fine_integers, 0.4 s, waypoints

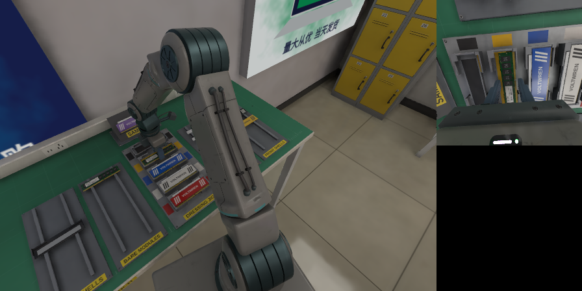R 565 91 29, 0 -1 -100, -97 -23 0, 37. Base. Camera -6 116 674, 59 -29 -76, -44 -90 0
56465,9088,2877,24634,-19410,111,3709,0,0,0

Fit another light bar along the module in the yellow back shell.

57026,4618,6291,24629,-19407,114,2209,3,0,0
